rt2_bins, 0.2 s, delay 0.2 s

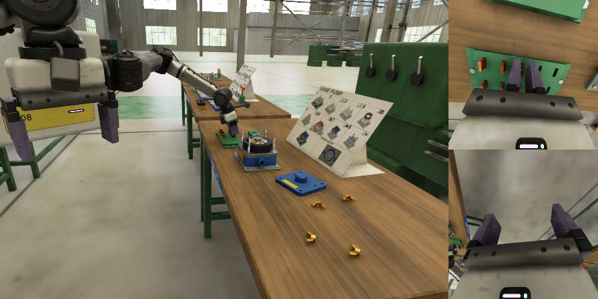R 519 -77 1131, 0 0 -100, 0 -100 0, 94. L 44 747 865, 19 28 -94, 84 -54 0, 13. Camera 911 -175 1256, -66 66 -36, 70 72 2

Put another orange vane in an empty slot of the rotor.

0 128 128 128 128 128 128 0 128 128 128 128 128 128 255
